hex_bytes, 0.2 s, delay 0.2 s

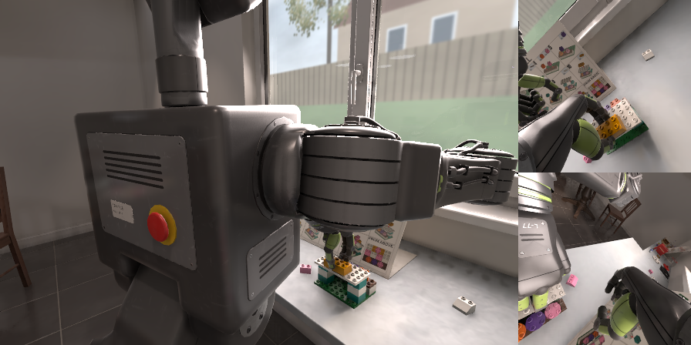R 214 327 754, 1 100 0, -91 1 41, 14, tips 17 27 106, 18 68 107, 6 44 74, -10 40 66, -21 39 60. L 190 383 617, 0 100 -1, -81 -1 -58, 25, tips 15 -26 124, 23 -66 125, 6 -66 125, -10 -43 56, -22 -42 51. Base. Camera 1234, -1 22 97, 100 3 0

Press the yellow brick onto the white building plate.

7FC7FE803800800800DA38008008008008008008008008008008008008008008007FF7FC8247FD7F87F9E548047C87DA7FF8147F77FE8137F1800800800800800800800800800
